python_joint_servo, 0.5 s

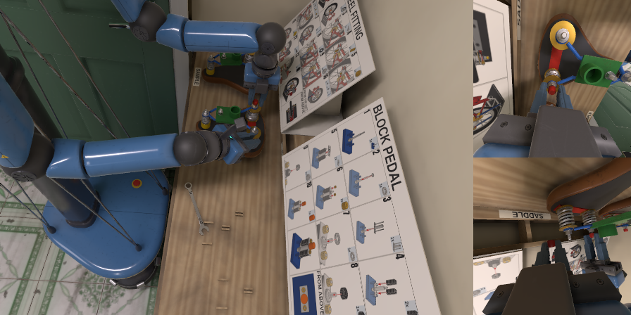R joints -11 -8 101 34 -42 140, 535 -42 143, 69 51 -51, -59 80 0, 14. L joints -12 21 84 0 -105 -78, 547 114 133, 0 0 -100, -100 1 0, 23. Torso joints 815. Base. Camera 432 -544 865, 7 52 -85, 99 3 11
right.servo_j([-0.196, -0.137, 1.767, 0.589, -0.725, 2.446])
right.gripper.move(0.014)
left.servo_j([-0.215, 0.359, 1.466, -0.004, -1.829, -1.365])
left.gripper.move(0.023)
torso.move(0.815)
base.move(0.000, 0.000, 0.000)

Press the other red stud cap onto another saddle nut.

right.servo_j([-0.272, -0.132, 1.796, 0.559, -0.744, 2.490])
right.gripper.move(0.008)
